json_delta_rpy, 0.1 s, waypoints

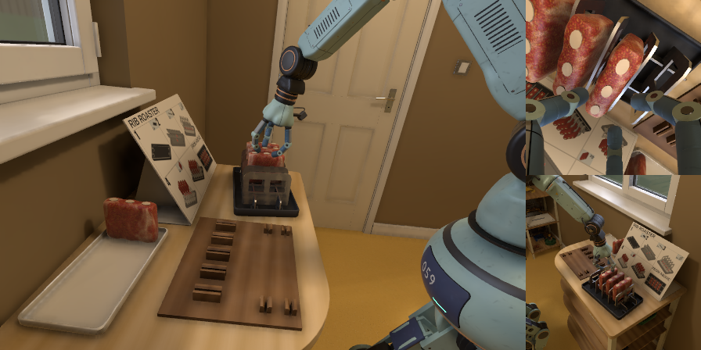R 437 -345 171, 23 -9 -97, -11 99 -12, 49, tips 0 -39 146, 24 16 145, -24 16 144. Base. Camera 445 455 435, -1 -92 -40, -99 -4 10

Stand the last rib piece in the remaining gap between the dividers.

{"arm": {"position": {"x": 35.3, "y": 38.2, "z": 5.0}, "rotation": {"roll": 0.0, "pitch": 0.1, "yaw": 0.1}, "grip": 0.42, "thumb": {"thumb_x": 0.0, "thumb_y": 1.3, "thumb_z": 0.3}, "index": {"index_x": 8.0, "index_y": 3.0, "index_z": 2.0}, "middle": {"middle_x": -8.0, "middle_y": 3.0, "middle_z": 2.0}}, "base": {"forward": -0.1, "left": 0.2, "turn_left": 0.0}}
